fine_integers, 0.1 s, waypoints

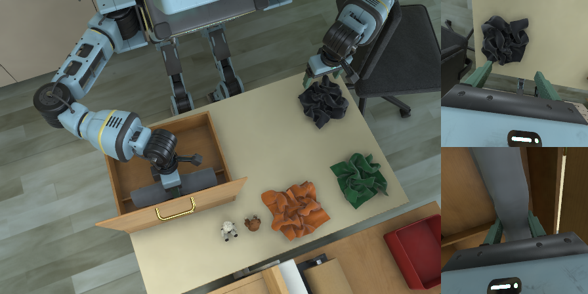R 590 -261 882, 25 -1 -97, 97 -5 25, 48. L 447 264 958, 0 1 -100, 0 -100 -1, 90. Base. Camera 902 -242 2017, -31 13 -94, 35 94 1
58977,-26080,88180,21348,20341,2546,4808,44730,26387,95804,-31352,48,33,9004,0,0,0

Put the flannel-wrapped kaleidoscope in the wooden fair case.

60887,-26075,87300,21334,20325,2599,4025,44731,26390,95826,-31329,78,-90,9004,8,-2,0
